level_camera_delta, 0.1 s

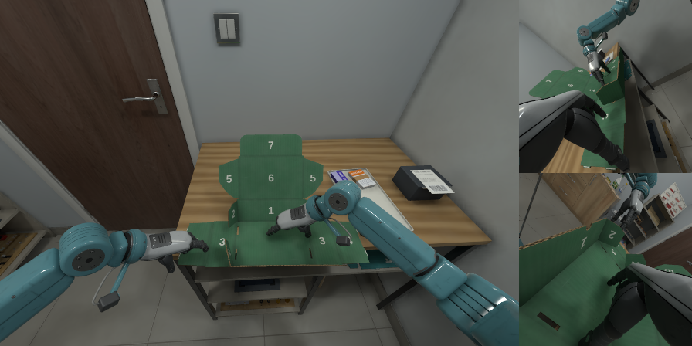R 87 537 319, 1 99 16, -100 0 6, 71, tips 15 -12 122, 15 105 124, 6 43 75. L -181 500 228, 11 99 13, -85 16 -49, 54, tips 15 2 126, 16 -91 125, 6 -44 74. Base. Head -2 42. Camera 550, 0 67 74, 100 0 0

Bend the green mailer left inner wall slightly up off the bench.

R503515498498499495485t499505501i503485504m500500500 L493505502507485490490t500495498i500511484m500501500 B500500500
